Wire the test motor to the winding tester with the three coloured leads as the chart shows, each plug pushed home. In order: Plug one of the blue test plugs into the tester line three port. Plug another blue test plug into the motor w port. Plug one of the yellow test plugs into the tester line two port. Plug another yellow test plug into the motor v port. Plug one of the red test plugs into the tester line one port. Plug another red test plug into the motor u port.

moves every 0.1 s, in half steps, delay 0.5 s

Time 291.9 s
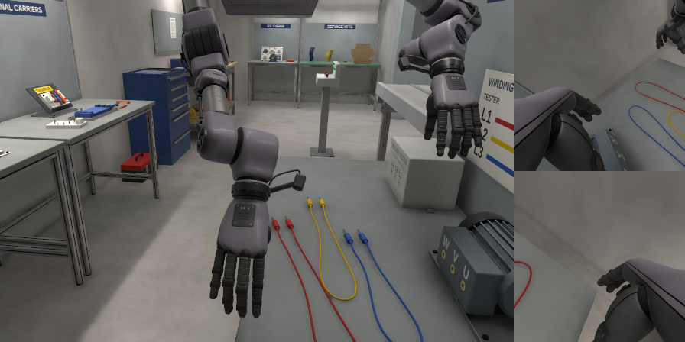C521 R502600374500600500488500401096t515488623i526605624m505606625r484606622l460602603e473513464 L595555431500600500512500599096t515512623i526395624m505394625r484394622l460398603e641495525

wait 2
Rr501490501l500498501
Rr504458494l505476507
Rr505437467l511447495
Rr503449447l512440467
Rr501478457l507462454
Rr500496479l501490466
Rr500499493l499502485
Rr500500495l500501494
R484512504497506500500t500503501i500497501m500496500l500500496 L490500501
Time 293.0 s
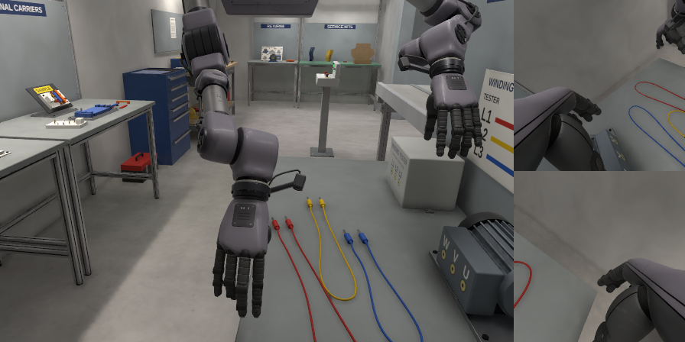C521 R502600374500600500488500401096t515488623i526605624m505606625r488562614l466574610e473513464 L595555431500600500512500599096t515512623i526395624m505394625r484394622l460398603e641495525

R460530511493514501500t500507501i499493501m500493500 L470500504
R426554524489524503500t500510501i499490501m500490500 L453502506
R400568532483532503500t500511501i499490500m500489500 L449500508
R393572542477534500500t500510500i499490500m500489500 L459500506
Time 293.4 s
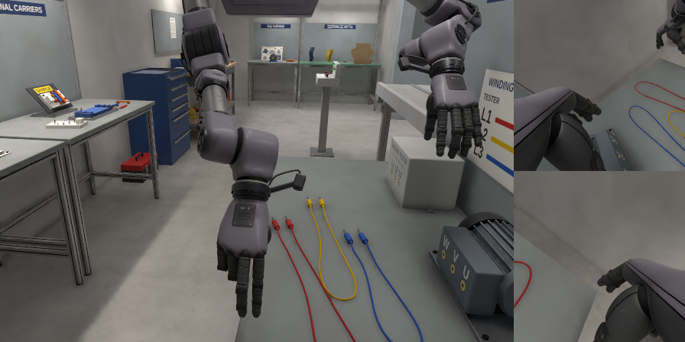C521 R502600374500600500488500401096t515488623i526605624m505606625r489539570l473538563e473513464 L595555431500600500512500599096t515512623i526395624m505394625r484394622l460398603e641495525

R392570549475530500500t500511500i499490500m500489500 L469500505
R394566557475526500500t500511500i499490500m500489500 L483500503
R397558560476522498500t500511500i499490500m500489500
R403552569477518497500t500511500i499490500m500489500 L500500500
